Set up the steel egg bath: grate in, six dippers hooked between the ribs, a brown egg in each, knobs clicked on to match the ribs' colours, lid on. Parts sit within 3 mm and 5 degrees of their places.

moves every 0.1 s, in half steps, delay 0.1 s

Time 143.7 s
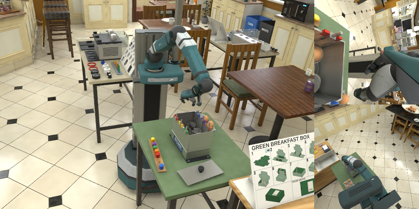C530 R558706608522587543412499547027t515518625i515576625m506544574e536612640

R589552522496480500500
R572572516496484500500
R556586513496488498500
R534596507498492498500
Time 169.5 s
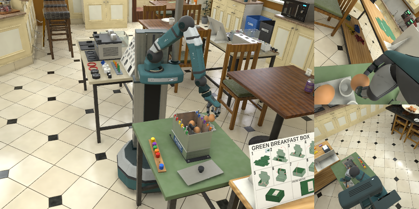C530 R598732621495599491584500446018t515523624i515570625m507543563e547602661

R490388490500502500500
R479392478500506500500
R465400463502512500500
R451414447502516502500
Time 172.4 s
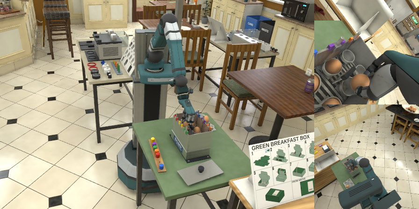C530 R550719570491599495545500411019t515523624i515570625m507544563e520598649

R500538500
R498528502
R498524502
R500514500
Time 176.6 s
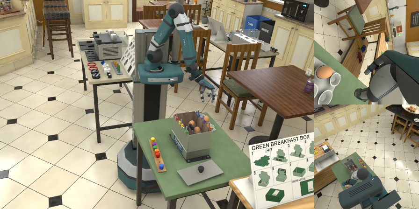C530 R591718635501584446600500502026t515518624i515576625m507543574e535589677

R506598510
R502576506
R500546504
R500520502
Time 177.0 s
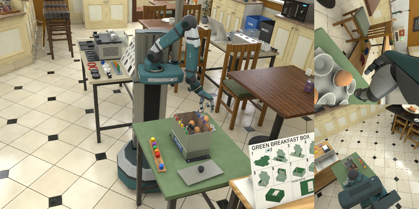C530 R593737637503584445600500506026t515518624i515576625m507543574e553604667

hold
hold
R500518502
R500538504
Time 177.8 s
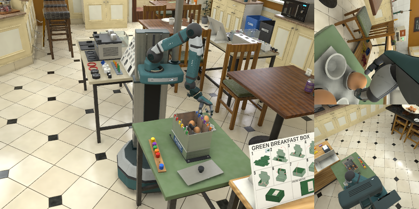C530 R593748637503584446600500506026t515518624i515576625m507543574e560613663

hold
R500500500
Rt500505500i500495500
hold
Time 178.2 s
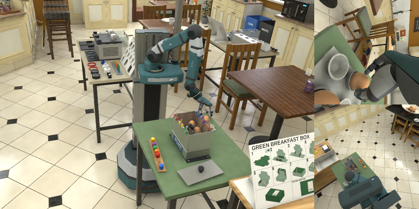C530 R593748637503584446600500506026t515518624i515575625m507543574e560614662

Ri500495500
Rt500504500i500495500
Rt501500500i500499500
Rt501504499i501496499m500500499
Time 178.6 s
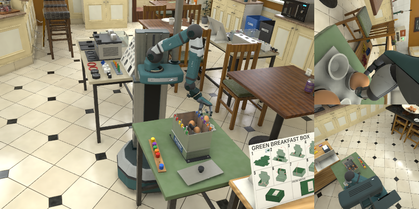C530 R593748637503584446600500506020t515522624i515571626m507543574e560614662

Rt501508498i501492498m500500497
Rt500509498
Ri501491498m500500497
Rt500509499m500500497
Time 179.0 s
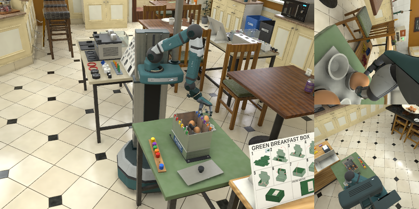C530 R593748637503584446600500506018t515523624i515570625m507543571e560614662

Rm500500497
Ri501491498m500500497
Rt501510498i501490498m500500497
R500498500m500500497
R500488500m500500497
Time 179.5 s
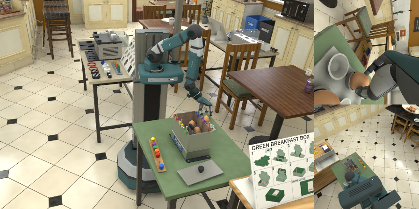C530 R593748637503584446600500506018t515523624i515569625m507543567e560614662

R500474500
R500448500m500501498
R500426500
R500404500
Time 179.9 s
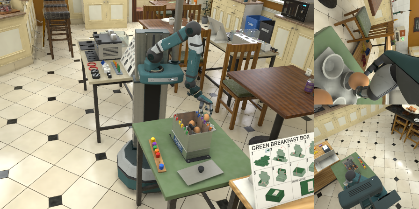C530 R593743637503584446600500506018t515524624i515569625m507544564e557609665

R498394500
R496388492500502500500
R492392482500506500500
R485398466500510500500
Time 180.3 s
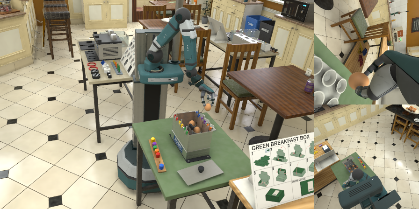C530 R593722637503584446600500506018t515524624i515569625m507544563e539592676

R477408449500514500500
R468424427500520500500
R462442413500524502500
R458460403500526502500
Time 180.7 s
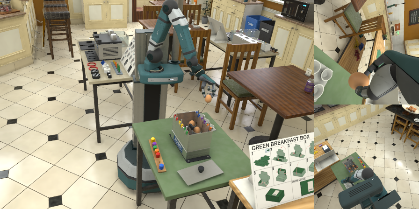C530 R589702628498584446600499496018t515524624i515569625m507544563e521584684

R454470397500526500500
R451474393498526500500
R451476393498524500500
R452478395498522500500
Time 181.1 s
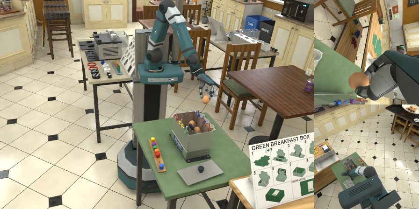C530 R580695608488584448598500478018t515524624i515569625m507544563e518583682

R450478395498522500500
R450478395500522502500
R449476393500520500500
R450478395498520500500
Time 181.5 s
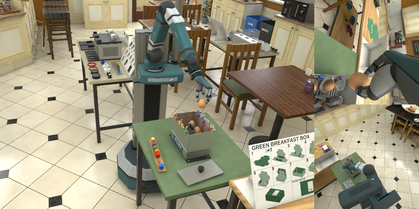C530 R571690587480584450593500463018t515524624i515569625m507544563e518585676

R450482395498518500500
R452498397498516500500
R454522403498514500500
R464556427498510500500
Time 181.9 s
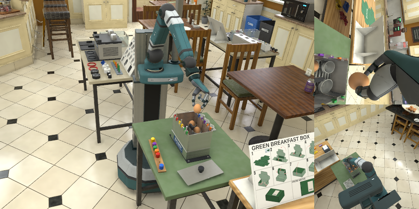C530 R561687566473584453587500451018t515524624i515569625m507544563e518588666

R475578453498506500500
R487578476
R496560492
R498534500500500500500
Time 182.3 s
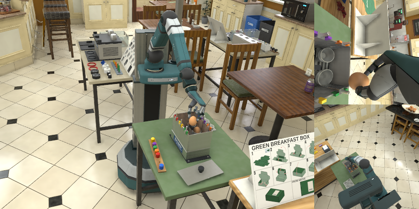C530 R556700555471584454584500446018t515524624i515569625m507544563e521595654

hold
hold
hold
R500522502
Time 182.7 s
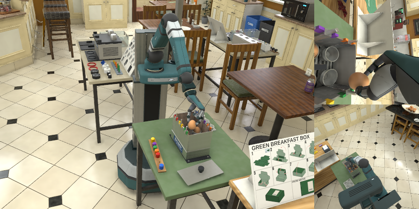C530 R556704555470584454584500446018t515524624i515569625m507544563e522597651

R500544502
R502562502
R502570502
R500572502
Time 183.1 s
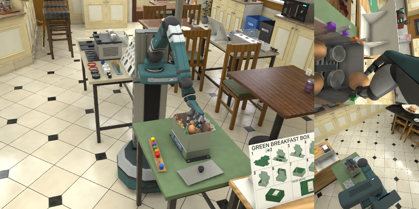C530 R556714555470584455584500446018t515524624i515569625m507544563e523600647

R500568500
R500556500
R500540500
R500528502
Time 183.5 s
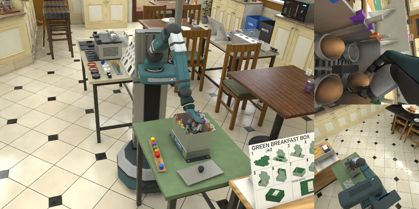C530 R556726555470584455584500446018t515524624i515569625m507544563e526608640

R500524502
hold
R500504500t500510498i502490498m500501499
hold
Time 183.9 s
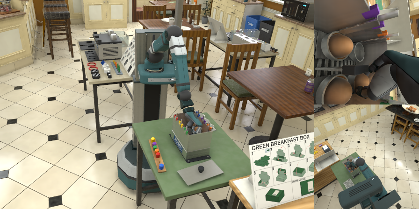C530 R556731555471584454584500446018t515524624i515569625m507545563e527611638

hold
R500502500t500507499i501493499
Rt500502500i500497500
Rt501499500i500501500
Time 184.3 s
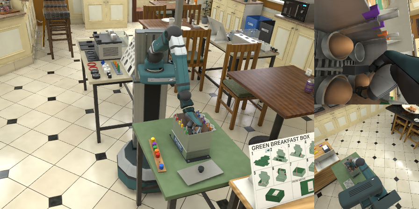C530 R556731555471584454584500446019t514524624i515570625m507545562e527611637

Rt501497500i500503500
Rt500495500i500505500
hold
Rt500497500i500502500m500499503
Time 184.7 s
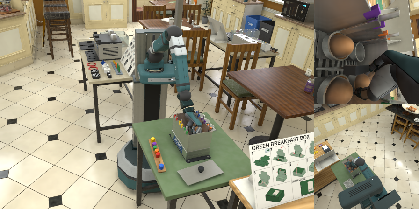C530 R556731555471584454584500446025t515519624i515574625m507545562e527611637

Ri500501500m500499506
hold
Rm500500506
Rm499500505
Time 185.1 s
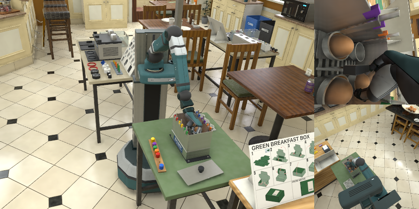C530 R556731555471584454584500446027t515518624i515575625m507544568e527611637

Rm499499505
hold
R500496500
R500482500
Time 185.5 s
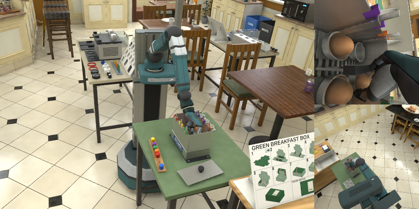C530 R556731555471584454584500446027t515517624i515576625m506543573e527611637

R500464500
R500442502
R498426504
R496412510
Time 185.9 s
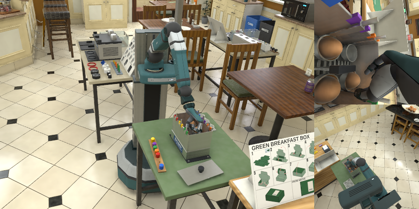C530 R556724555471584454584500446027t515517624i515576625m506543574e526607641

R492408518
R487410532
R481418546500500500500
R477430559
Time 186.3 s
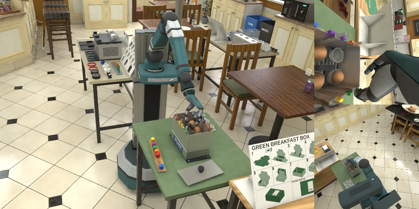C530 R554706559471584454584500446027t515517624i515576625m506543574e521596653

R477450561
R483484544
R489512524
R494518508
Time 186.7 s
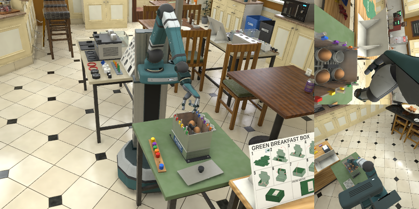C530 R550696571471584454584500446027t515517624i515576625m506543574e516588666

hold
hold
R500500500
hold
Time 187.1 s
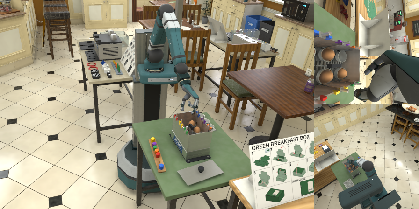C530 R550697572471584454584500446027t515517624i515576625m506543574e516588666

B499500497
B498500491
B497500484
B496500477
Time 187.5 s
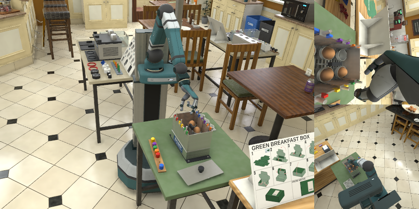C530 R548697572470584454584500446027t515517624i515576625m506543574e516588666

R498500498 B494500471
B493500465
B492500459
B491500453
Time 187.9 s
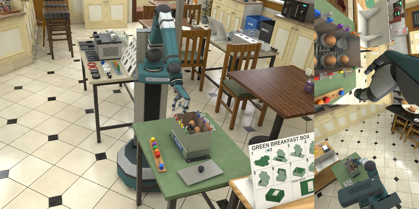C530 R534697570466584457578500438027t515517624i515576625m506543574e512588667

B490501448
B488501442
R498500500 B487501437
B487501434
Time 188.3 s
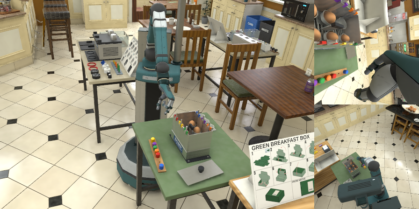C530 R511698571460584463568500426027t515517624i515576625m506543574e504588670

B486501430
B485501425
B484501422
B484501418
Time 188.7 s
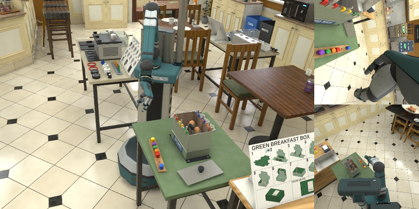C530 R481698578453584472551500414027t515517624i515576625m506543574e495588676

B484501417
R498500500 B483502414
B482502413
B482502413
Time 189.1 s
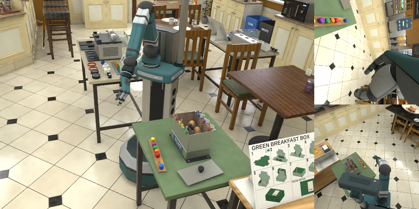C530 R448698595448584485528500404027t515517624i515576625m506543574e486588686

B483502413
R500500500 B483502412
B483502412
B483502414
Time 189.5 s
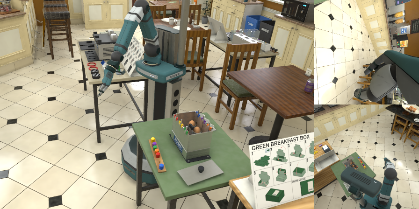C530 R422698616446584497506500400027t515517624i515576625m506543574e479588698

B483502415
B483502417
B484502420
B485502423
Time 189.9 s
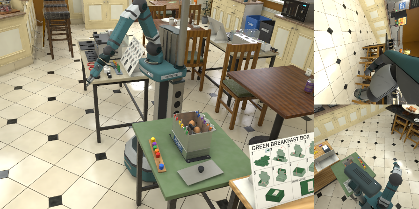C530 R400698646447584511481500402027t515517624i515576625m506543574e476588711

B485502426
B486501430
B487501434
B488501437
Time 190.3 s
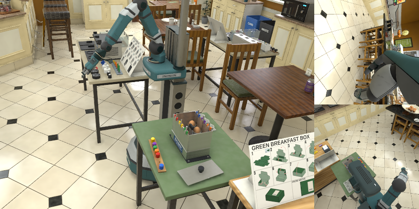C530 R388698675450584522460500408027t515517624i515576625m506543574e476588723

R500500500 B489501442
B490501447
B491501454
B492501459
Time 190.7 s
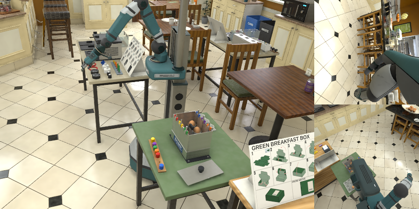C530 R383697703455584531443500418027t515517624i515576625m506543574e477588732

R500500500 B493501465
B495501471
R500500498 B496501478
B497501484
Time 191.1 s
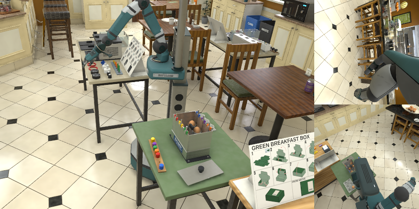C530 R382697717458584535436500423027t515517624i515576625m506543574e479588737

B498501490
hold
B503501501
B507501505
